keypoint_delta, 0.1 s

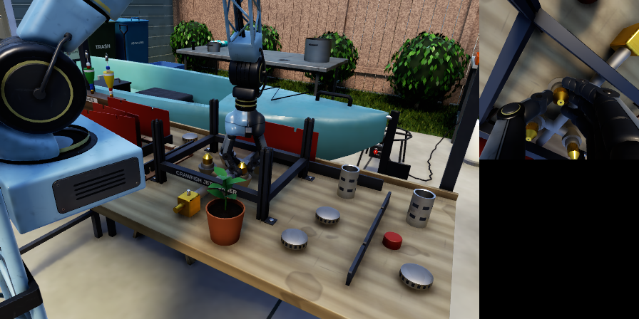R 25 448 923, -1 100 0, -100 -1 -2, 23, tips 0 -22 176, 30 13 176, 0 25 178, -30 15 176. Base. Camera 544, 1 42 91, 100 -3 0

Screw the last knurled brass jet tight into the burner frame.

R499501499486500487520501514t500511496i500500500m500483495r500500500 B500500500
